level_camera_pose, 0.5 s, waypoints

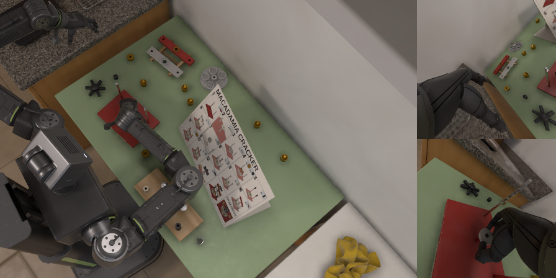R -242 1501 614, 0 100 -1, -21 0 98, 17, tips 14 18 90, 14 59 92, 5 36 59, -8 34 52, -18 33 48. L -374 1274 807, 0 100 0, -85 0 -53, 81, tips 13 11 103, 20 -89 104, 5 -90 105, -8 -33 56, -18 -33 50. Base. Camera 1550, 4 94 33, 100 -4 0
R439875403500600499479500598017t500500500i500500500m500500500r500500500l500500500 L406819452500600500415500447081t500500500i500500500m500500500r500500500l500500500 B500500500

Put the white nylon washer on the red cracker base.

R439877403500600499479500598015t500501500i500498499m500500501l501500501 Ll501500500
